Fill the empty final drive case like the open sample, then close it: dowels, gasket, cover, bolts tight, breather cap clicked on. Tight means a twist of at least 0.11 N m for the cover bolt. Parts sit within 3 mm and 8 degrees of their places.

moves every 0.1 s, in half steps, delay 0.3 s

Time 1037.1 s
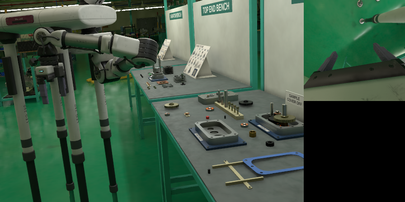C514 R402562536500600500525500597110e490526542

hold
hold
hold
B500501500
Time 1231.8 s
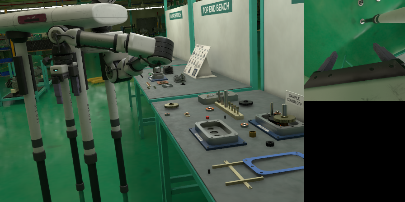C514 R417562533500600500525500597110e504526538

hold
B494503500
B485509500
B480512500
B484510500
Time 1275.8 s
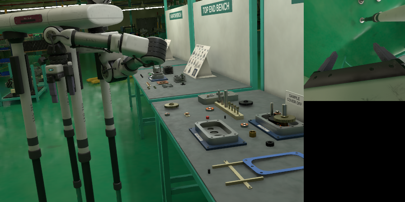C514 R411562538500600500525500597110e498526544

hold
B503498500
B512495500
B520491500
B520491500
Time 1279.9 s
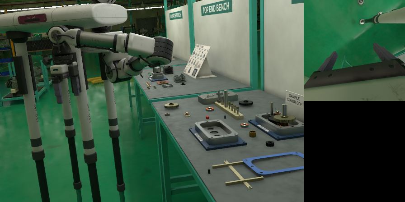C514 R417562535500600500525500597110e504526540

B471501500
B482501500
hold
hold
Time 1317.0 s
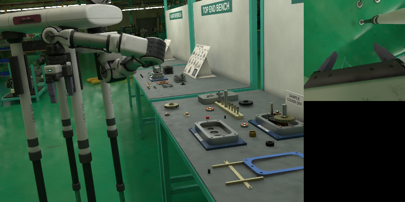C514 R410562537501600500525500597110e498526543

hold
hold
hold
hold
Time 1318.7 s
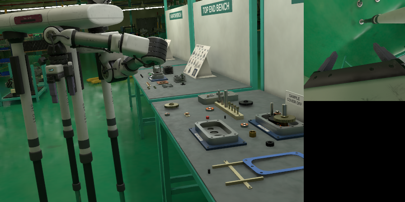C514 R410562538501600500525500597110e498526543

hold
hold
hold
hold
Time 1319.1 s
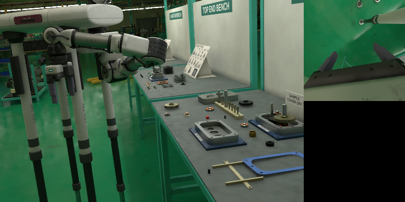C514 R411562538500600500525500597110e498526543

hold
B506498500
B516495500
B523493500
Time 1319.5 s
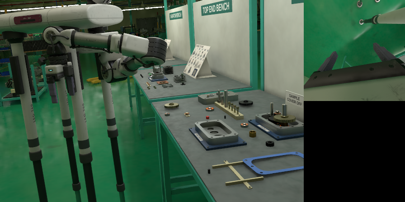C514 R411562538500600500525500597110e498526543

B519494500
hold
hold
hold
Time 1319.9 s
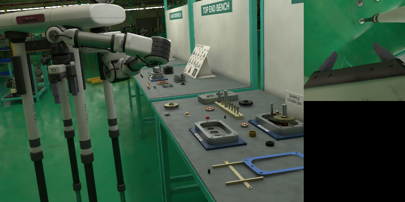C514 R416562534500600500525500597110e503526540

hold
hold
hold
hold
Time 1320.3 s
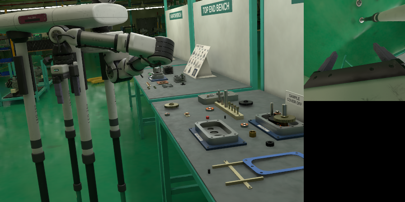C514 R418562533500600500525500597110e505526539

B499499503
B498495513
B495490528
B493484543
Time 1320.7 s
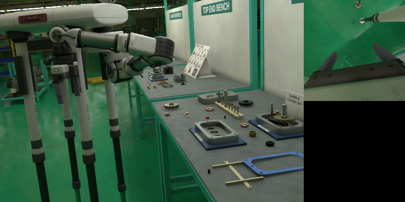C514 R418562533500600500525500597110e505526539

B491479555
B490476563
B489475567
B489475567
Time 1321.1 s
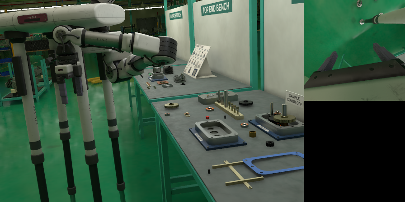C514 R422562532500600500518500598110e509526544

B489476564
B491479557
B493483546
B495489532
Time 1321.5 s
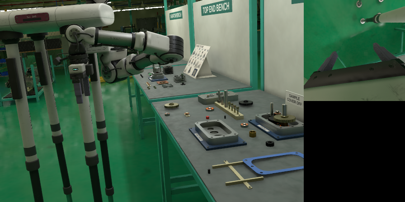C514 R433562529500600500498500600110e516526557

B497495516
hold
hold
hold
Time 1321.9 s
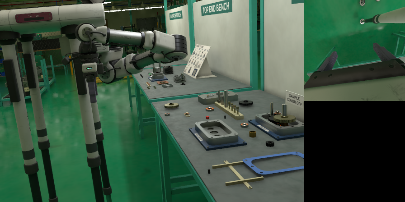C514 R443562528500600500483500599110e520526569

hold
E498500
E480500
E449499
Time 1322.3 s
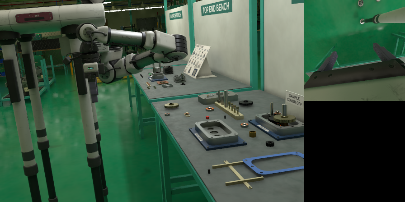C514 R442562528500600500483500599110e520526569

E416499
E393498
E388498
E402498
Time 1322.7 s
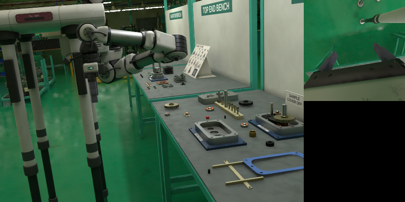C514 R442562528500600500483500599110e520526569

E432499
hold
hold
hold
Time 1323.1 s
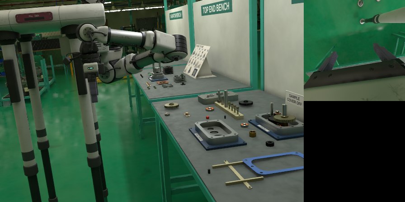C514 R442562528500600500483500599110e520526569

hold
hold
hold
R519488503e507482523
R542478507500500500495e518470549
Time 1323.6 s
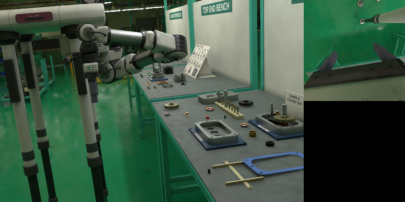C514 R442562528500600500483500599110e520526569

R569492510e534486572
R590512515500500500491e543494595
R602522521500500500500e544510601
R601522525500500500489e538516601
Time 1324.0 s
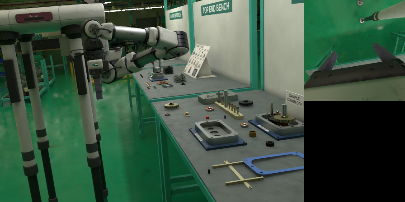C514 R451560529500600500483500599110e524523578

R599524530e529516603
R597522536500500500496e518498612
R594522543e514508611
R590522551499500498496e509522605
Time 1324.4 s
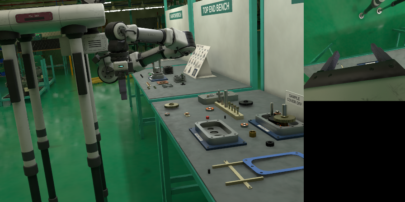C514 R470564534500600500483500599097e530524595

R588524557e497508614
R584524561502500499497e489504610
R578522567e487522605
R575522571500500500496e480526603
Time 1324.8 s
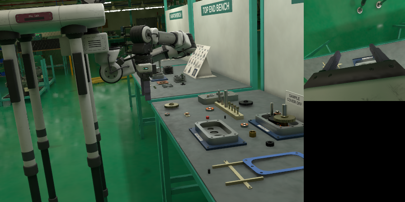C514 R490569544500600499484501599089e534528619

R571524577e470522605
R564524582501500497496e462516607
R557522587e455518601
R552522589500500500496e448522595
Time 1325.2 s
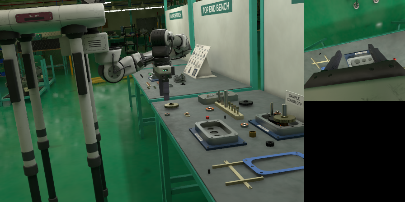C514 R509575562499600500483500599082e528532649

R545524592e434502597
R540524596502500499496e428500593
R532522599
R526522600500500500496
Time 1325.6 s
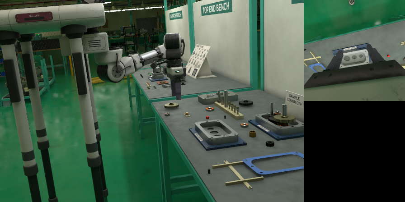C514 R519579579499600499484500599074e520536665

R518524601
R510524602502498499495e408520571
R503524602e402512562
R497524603502500499496e396522558
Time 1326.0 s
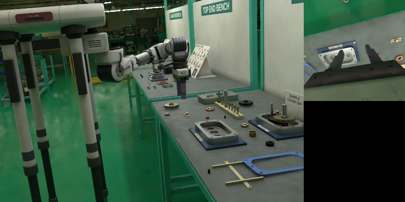C514 R526585603500600499484501599066e499542689

R488524602e394528548
R481524601500500500496e385512541
R476524599e380510534
R469524597500500500496
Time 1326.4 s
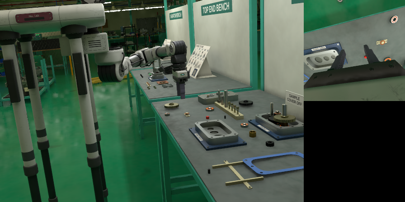C514 R525591626500600500483500599057e476547701

R462524596
R454524593502500499496
R451524590
R449526582
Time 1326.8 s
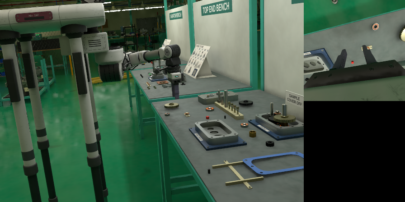C514 R519595645500600499483501599049e456549705

R464534558
R481540532
R494528511
hold
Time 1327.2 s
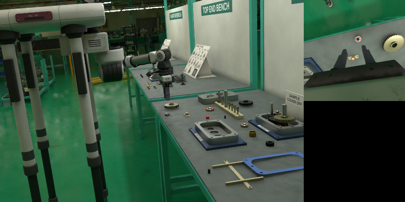C514 R507602664501600499483501599045e427556704

R500500500
hold
hold
hold
hold
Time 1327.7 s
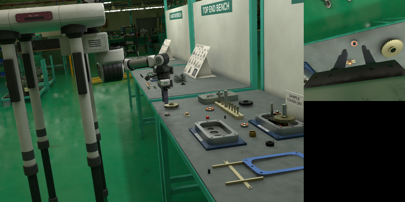C514 R506606665500600500483500599045e425558703

R502520499
R504542500501500502500
R506554500e506528500
R504554500e503534497
R502550499
R502542499
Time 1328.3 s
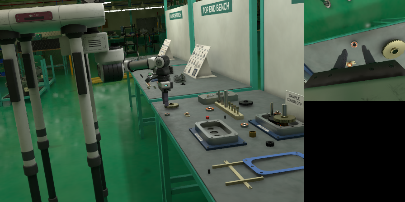C514 R507610665500600500483500599045e425560703

R502524499
R500508500
hold
R500500500500500500460
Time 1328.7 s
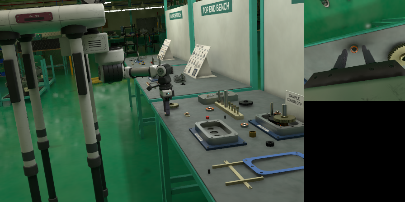C514 R508621665499600500483500599045e426565702

R500500500500500500460
R500500500500500500460
hold
hold
R500498500500500500465
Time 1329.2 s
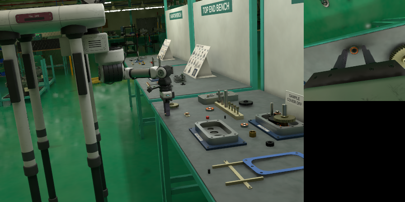C514 R508622665499600500483500599045e425566702

hold
R500500500
hold
hold
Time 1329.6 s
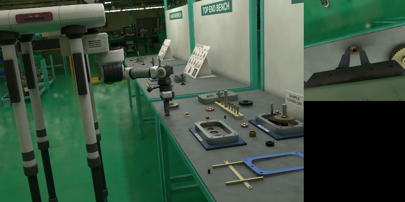C514 R508622665499600500483500599027e425566702

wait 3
R503476492
R511454480
R527458454
R540474429e590498513
R547486416e611508506
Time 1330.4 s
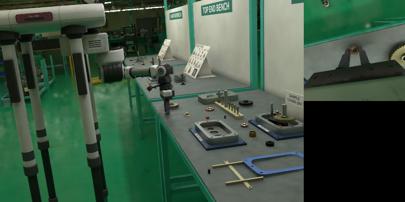C514 R508619664500600500483500599027e426565703

R548490413
R548490411
R548490411
R548490413
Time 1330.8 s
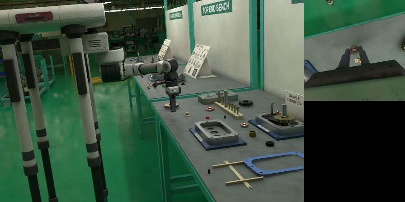C514 R517613649499600501483499599027e444563705

R551490414
R550490412e612504456
R548492413e605502450
R548492413e600494443
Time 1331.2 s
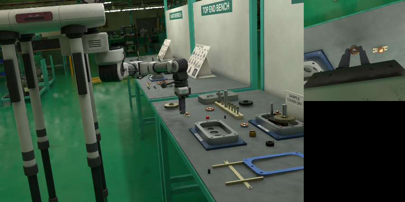C514 R528611630499600501483499599027e471562702

R550490412e594492439
R550490412
R548490413
R548490413
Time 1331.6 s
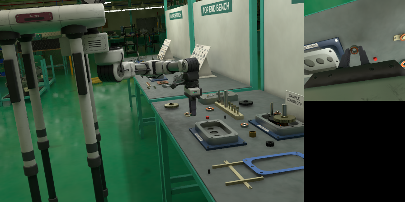C514 R539609611499600501483499599027e494561691

R547494420
R533514443
R516530470
R506524489
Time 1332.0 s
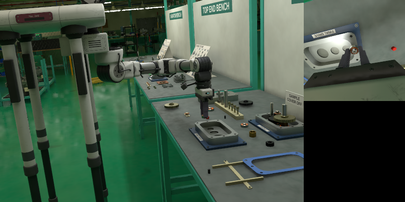C514 R551607590499600501483499599027e516558672

hold
hold
hold
hold
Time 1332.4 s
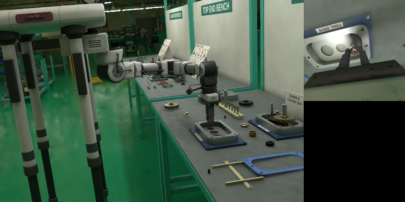C514 R554611586500600500483500599027e519560668

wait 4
R499514498
R498528496
R498528496
R499522498e497518499
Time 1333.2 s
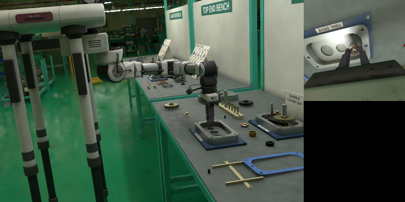C514 R554612586500600500483500599027e519561669

R500514500
R500510500
R500510500
R500512500
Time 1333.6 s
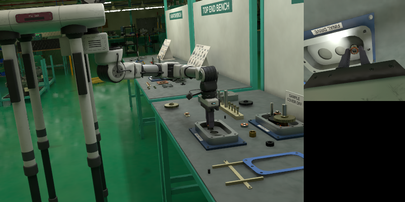C514 R553617585500600500483499599027e518563668

R500510500
R500508500
hold
hold
